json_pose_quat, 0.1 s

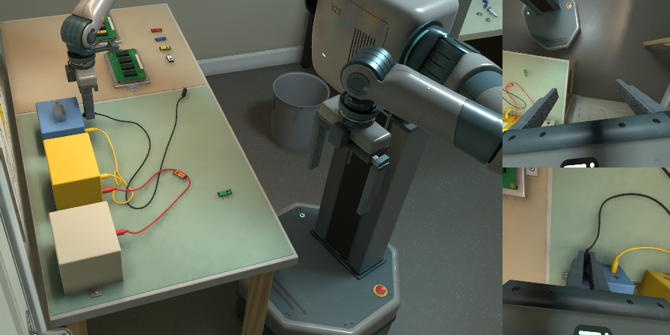R 575 -482 849, -1 0 -100, 29 96 0, 12. L 432 292 1157, 0 0 -100, 0 100 0, 128. Base. Camera 1121 790 1990, -49 -52 -70, -79 61 9
{"right": {"position": [0.575, -0.482, 0.849], "rotation": [0.003, -0.149, -0.989, -0.001], "gripper": 0.012}, "left": {"position": [0.432, 0.292, 1.157], "rotation": [0.001, 0.000, -1.000, 0.001], "gripper": 0.128}, "base": [0.000, 0.000, 0.000]}

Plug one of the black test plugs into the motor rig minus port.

{"right": {"position": [0.587, -0.486, 0.849], "rotation": [-0.002, -0.149, -0.989, 0.000], "gripper": 0.000}}
